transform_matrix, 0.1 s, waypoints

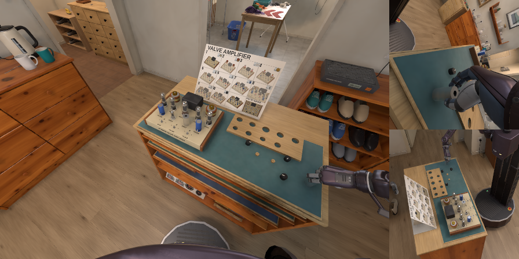R 351 -438 61, 37 -7 -93, 17 99 -1, 24, tips 12 21 104, 20 57 105, 6 58 105, -8 35 48, -18 35 43. Base. Head 5 52. Camera 125 2 611, 62 5 -79, 8 -100 0
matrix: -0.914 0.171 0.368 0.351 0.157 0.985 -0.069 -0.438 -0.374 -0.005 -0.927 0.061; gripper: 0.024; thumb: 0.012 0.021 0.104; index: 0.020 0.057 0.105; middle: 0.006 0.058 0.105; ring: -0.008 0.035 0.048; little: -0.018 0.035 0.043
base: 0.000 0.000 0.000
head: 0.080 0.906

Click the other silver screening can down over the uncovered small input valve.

matrix: -0.914 0.171 0.368 0.351 0.157 0.985 -0.068 -0.438 -0.374 -0.005 -0.927 0.061; gripper: 0.010; thumb: 0.014 0.035 0.101; index: 0.019 0.050 0.103; middle: 0.005 0.051 0.103; ring: -0.008 0.033 0.049; little: -0.018 0.034 0.044
head: 0.073 0.906
